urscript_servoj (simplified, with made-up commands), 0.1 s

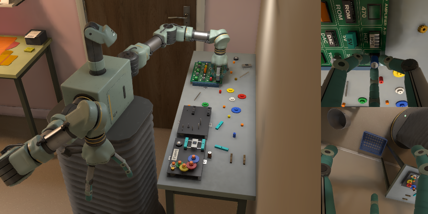R joints 170 77 -132 113 -134 164 53, 285 -443 321, 0 0 -100, 0 100 0, 142, tips 0 -82 147, 71 41 147, -71 41 147. L joints 84 86 -89 74 -121 103 -4, 359 666 49, -1 -1 -100, 76 65 -1, 20, tips 0 18 146, 16 -9 146, -16 -9 146. Torso joints 342. Base. Camera 788 -1107 1164, -33 74 -59, 92 38 -4
right: servoj([2.9702, 1.3470, -2.2965, 1.9770, -2.3424, 2.8585, 0.9326])
right: rq_move(0)
right: set_thumb([0.000, -0.082, 0.147])
right: set_index([0.071, 0.041, 0.147])
right: set_middle([-0.071, 0.041, 0.147])
left: servoj([1.4606, 1.5042, -1.5533, 1.2888, -2.1036, 1.7966, -0.0720])
left: rq_move(218)
left: set_thumb([0.000, 0.018, 0.146])
left: set_index([0.016, -0.009, 0.146])
left: set_middle([-0.016, -0.009, 0.146])
set_torso([0.342])
set_base([0.000, 0.000, 0.0000])

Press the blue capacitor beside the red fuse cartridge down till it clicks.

left: servoj([1.4836, 1.5072, -1.5392, 1.2921, -2.1349, 1.8446, -0.0931])
left: rq_move(222)
left: set_thumb([0.000, 0.016, 0.145])
left: set_index([0.014, -0.008, 0.145])
left: set_middle([-0.014, -0.008, 0.145])
set_base([0.000, 0.000, -0.0002])
